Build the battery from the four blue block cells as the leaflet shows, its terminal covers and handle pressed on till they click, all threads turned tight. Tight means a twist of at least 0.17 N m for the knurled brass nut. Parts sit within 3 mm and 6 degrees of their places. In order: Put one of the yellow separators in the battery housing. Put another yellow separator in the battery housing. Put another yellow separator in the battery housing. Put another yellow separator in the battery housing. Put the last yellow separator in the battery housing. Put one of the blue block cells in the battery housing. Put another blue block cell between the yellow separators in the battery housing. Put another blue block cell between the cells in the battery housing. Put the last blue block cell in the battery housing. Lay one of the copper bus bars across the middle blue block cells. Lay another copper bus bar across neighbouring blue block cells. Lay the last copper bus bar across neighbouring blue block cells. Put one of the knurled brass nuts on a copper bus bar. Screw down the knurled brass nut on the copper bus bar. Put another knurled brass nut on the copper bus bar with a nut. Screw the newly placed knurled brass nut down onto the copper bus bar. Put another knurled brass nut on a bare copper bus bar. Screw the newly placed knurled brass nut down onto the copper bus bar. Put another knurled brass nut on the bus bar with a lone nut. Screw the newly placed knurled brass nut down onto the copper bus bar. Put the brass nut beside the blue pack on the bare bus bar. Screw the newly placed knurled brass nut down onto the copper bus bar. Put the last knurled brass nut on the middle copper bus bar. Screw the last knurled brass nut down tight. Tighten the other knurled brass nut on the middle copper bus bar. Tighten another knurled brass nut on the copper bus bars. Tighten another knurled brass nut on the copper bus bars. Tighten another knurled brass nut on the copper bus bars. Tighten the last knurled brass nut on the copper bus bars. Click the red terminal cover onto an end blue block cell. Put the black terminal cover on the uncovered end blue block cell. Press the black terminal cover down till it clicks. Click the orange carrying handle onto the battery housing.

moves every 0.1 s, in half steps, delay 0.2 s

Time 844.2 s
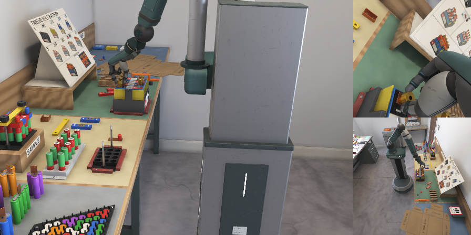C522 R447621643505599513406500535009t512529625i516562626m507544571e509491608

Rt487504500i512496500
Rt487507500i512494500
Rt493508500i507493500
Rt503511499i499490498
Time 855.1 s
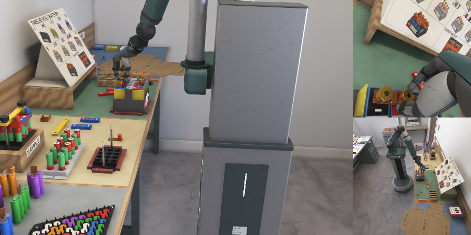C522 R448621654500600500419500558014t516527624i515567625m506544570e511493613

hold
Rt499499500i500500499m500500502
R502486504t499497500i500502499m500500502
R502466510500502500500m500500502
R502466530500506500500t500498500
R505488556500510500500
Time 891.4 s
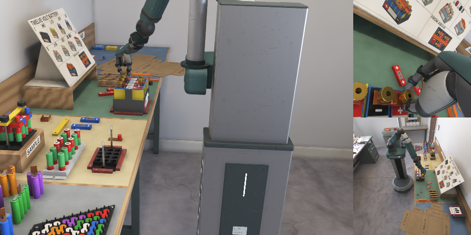C522 R449621673504600505420500560003t507534624i520560625m507545569e512498621

Rt510499500i497505501
Rt510496500i497508501
Rt508496500
Rt497498500i504504500
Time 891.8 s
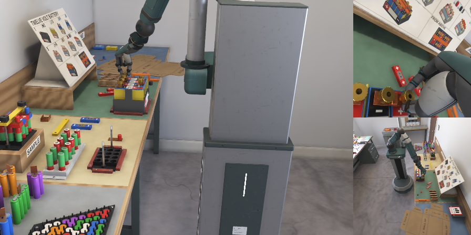C522 R449621673504600506420500559006t509532624i517561625m507545569e512498621

Rt489501500i510499500
Rt485505500i513495500
Rt489507500i510493500
Rt497509500i503492499
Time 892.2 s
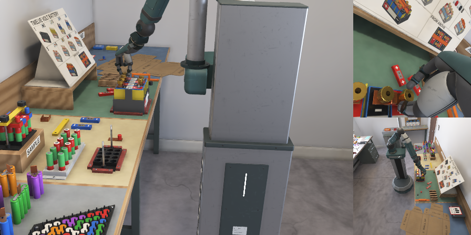C522 R450621673504600505420500560013t512529624i520568626m507545569e512498621

Rt507513499i496488497
Rt512516497i493484495
Rt514511498i495489496
hold
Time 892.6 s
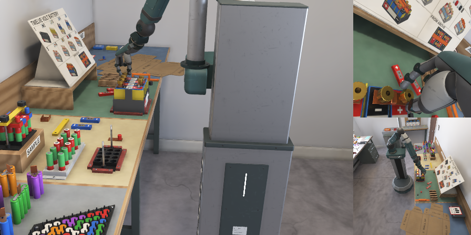C522 R450621673504600505420500560000t503536625i527558625m507545569e512498621

Rt513511497i495490496
Rt513513496
Ri495490495
Rt513515495i496489495
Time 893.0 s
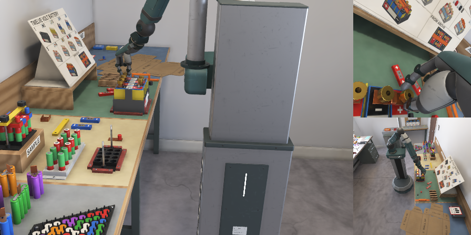C522 R450621673504600505420500560001t506535625i525558625m507545569e512497621

Ri496488495
Rt513516494i496488495
hold
Rt506499500i498504500
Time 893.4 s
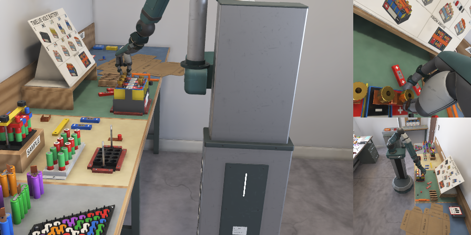C522 R449621673504600505420500560003t507534624i522560625m507545569e512498621

Rt505496500i500507500
Rt505496500i501507500
Rt500498500i503504501
Rt494501500i506500500
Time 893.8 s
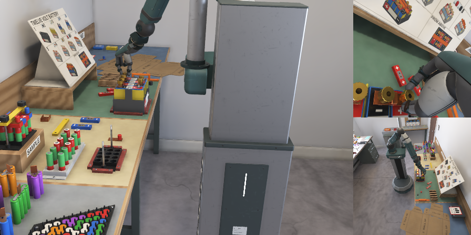C522 R449621673504600505420500560009t510531624i518564625m507545569e512498621

Rt490504500i509496500
Rt490506500i509494500
Rt496507500i504493500
Rt505511499i498490498
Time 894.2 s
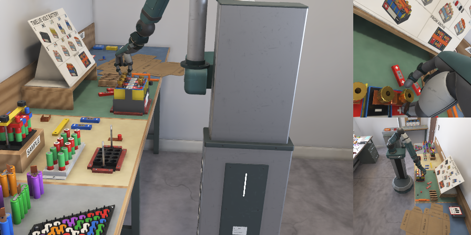C522 R450621673504600505420500560010t506530624i525566625m507545569e512498621

Rt511515498i493485496
Rt512516497i493486495
Rt513511498i495490496
Rt514511498
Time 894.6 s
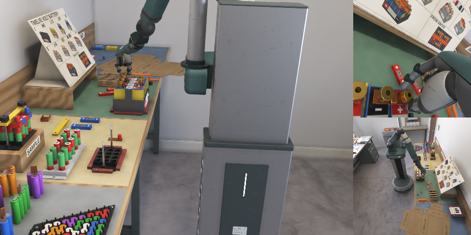C522 R450621673504600505420500560000t502537624i528558624m507545569e512498621

Ri497491496
Rt512512497i496491496
Rt512513496
Ri496490496
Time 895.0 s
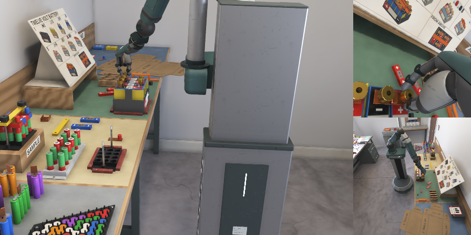C522 R450621673504600505420500560001t506535625i525558625m507545569e512497621

Ri496490496
Rt512514496
hold
Rt500499499i501504500
Rt498497499i503507500
Ri503506500
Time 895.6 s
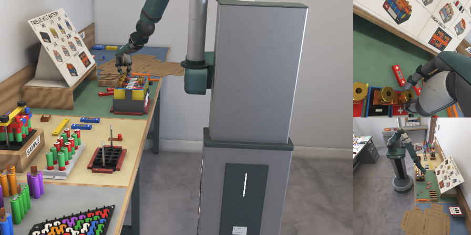C522 R449621673504600505420500560003t507534624i522559625m507545569e512498621

Rt497500500i504502500
Rt496502500i505498500
Rt496503500i505497500
Rt498504500i503496500
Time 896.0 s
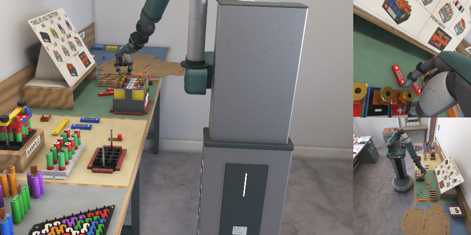C522 R449621673504600505420500560008t504532624i526565625m507545569e512498621

Rt503508500i498493499
Rt509513499i493487497
Rt512516497i492485495
Rt514511499i495490497
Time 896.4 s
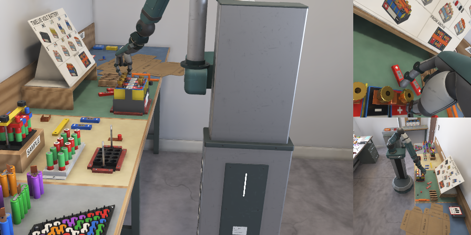C522 R450621673504600505420500560002t501536624i530560625m507545569e512498621

Ri496491497
hold
hold
Rt512512497
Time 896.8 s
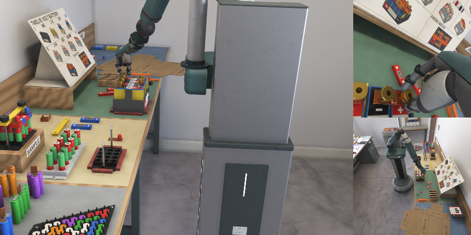C522 R450621673504600505420500560000t505536625i525558625m507545569e512497621

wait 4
Rt507515496i497490495
Rt501507498i500497498
Rt496500499i504504500
Rt496498500i503506501
Rt500496500i499507501
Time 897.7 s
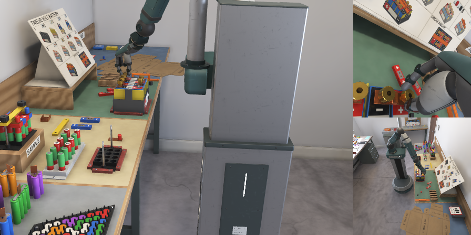C522 R450621673504600505420500560001t504535624i526558624m507545569e512498621

Rt507495500i493507501
Rt512495500i489506500
Rt501500500i499500500
Rt499500500i500499500m500500501
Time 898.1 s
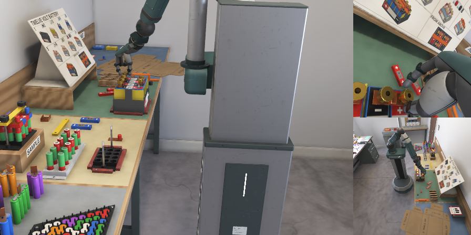C522 R449621673504600505420500560008t505532624i525565625m507545569e512498621

Rt505497500i496499500m499499505
Rt507496500
R500500500501496499500t505496500i495502500
R501500499507488496500m500500501
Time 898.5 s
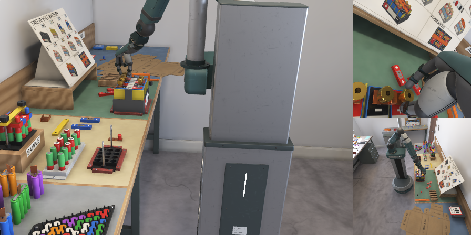C522 R450621673504600505420500560011t510530625i520567625m506544571e512498621

R500500497512482492500i499501500
R500500497510486495500
hold
hold
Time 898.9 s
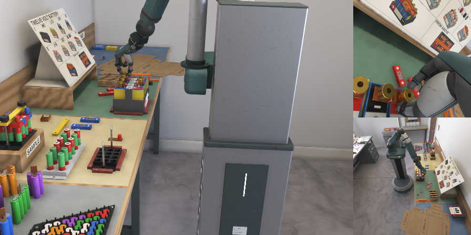C522 R450621673507599510416500554015t514526625i515568625m506543574e512497621

Rt501506500i500495500
hold
Rt500506500i500495500
Rt500505500i500499500
Rt500504499i500495499
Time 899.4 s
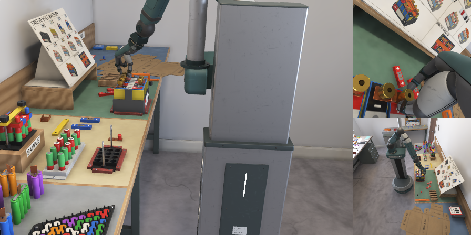C522 R450621673507599512414500552010t515530625i515565626m506543574e512497621

Rt501509497i501490497m500500498
Rt501513495i502485495m500500497
Rt501513495m500500497
Rt501514496i502485496m500500497
Rt500509498i501490498m500500497
Rt500507498i501493498m500500497
Rt500509498i501491498m500500497
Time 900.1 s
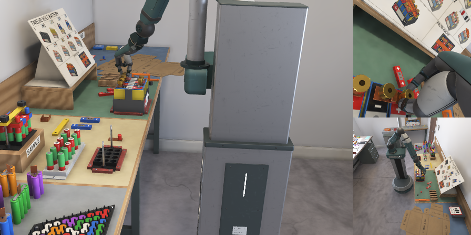C522 R450621673507599512414500552006t515532624i515563625m506544570e512497621

Rt500507498i501493498m500500497
Rm500500497
Rm500500497
Rm500501498
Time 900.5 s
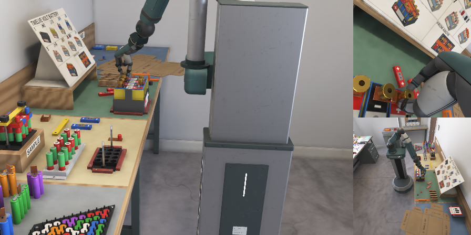C522 R449621673507599512414500552007t515532624i515563626m506544567e512497621

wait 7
Rt501514496i502486496m500500501
Rt500500499i500500499m500500502
Rt499495500i500505500m500500503
Rt496496500i504504500
Rt490499500i509501500m500500502
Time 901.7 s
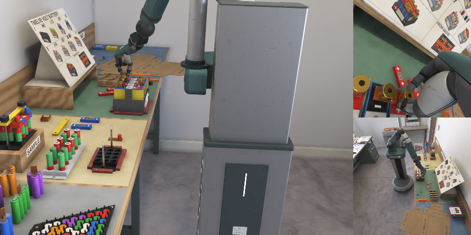C522 R450621673507599512414500552009t515531624i515564625m506545565e512497621

Rt487504500i513496500m500500502
Rt488506500i511494500
Rt496508500i504492500m500500502
Rt506512499i497488498
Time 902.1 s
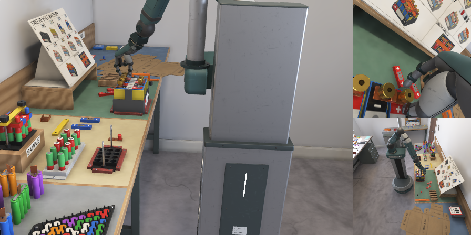C522 R450621673507599512414500552010t504530624i527565626m506545568e512497621

Rt512516498i493484495
Rt514511499i494489496m500500501
hold
Rt513511497i495490496
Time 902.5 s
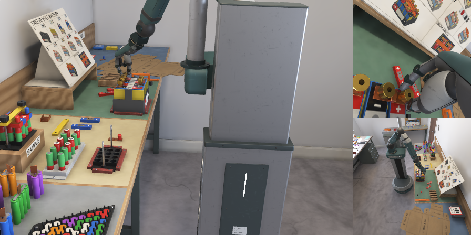C522 R450621673507599512414500552000t504537625i527556625m506545569e512497621

Rt512512496i495490495
Rt512513495i495489495
Rt512514495i495489495
R502498504500500500500t512516494i495489495
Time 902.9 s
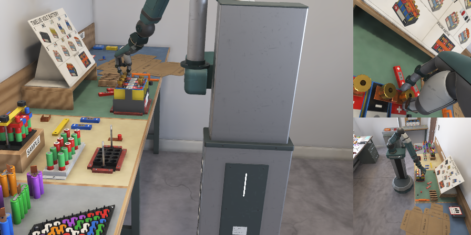C522 R450621673507599512414500551002t508534625i524557625m506545570e512497621

hold
hold
Rt502497500i496506501m500500501
Rt502494500i496508501
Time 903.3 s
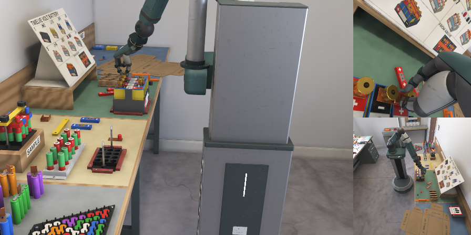C522 R449621672507599512414500551001t515535624i519558624m506545570e511497620

R506498511t502493500i496509501
Rt498495500i500505500
Rt492498500i507502500
Rt486503500i512497500
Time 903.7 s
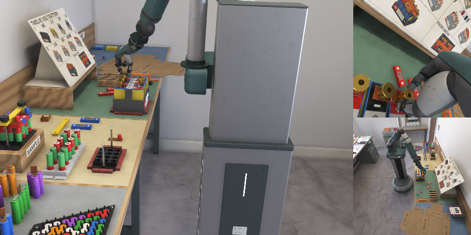C522 R450621673507599512414500551011t517530624i515566626m506545571e512497621

R500500500t485507500i513494500
Rt492508500i508492500
Rt502511499i500490498
Rt510515498i494486496
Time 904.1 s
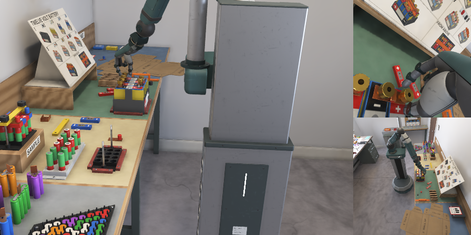C522 R450621673507599512414500552008t501531625i528563626m506545571e512498621

Rt513515497i493485495
R500498500t514510499i495490497
Rt514510498i495490496
Rt514511497i495490496
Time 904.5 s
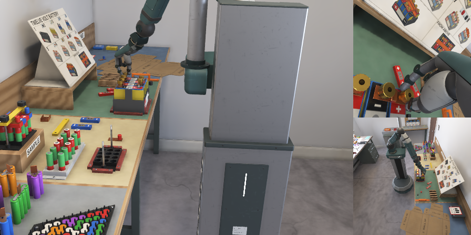C522 R450621673507599512414500552000t503537624i527556625m506545571e512498621

Rt512513495i495490495
Rt512514495i495489495
Rt512515494i495489495
Rt511516494i495488495
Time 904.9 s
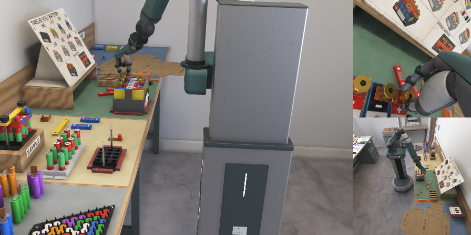C522 R450621673507599512414500551002t508534625i524557625m506545571e512497621

Rt512517494
hold
Rt503496500i497507501
R508498512t503493500i497510501
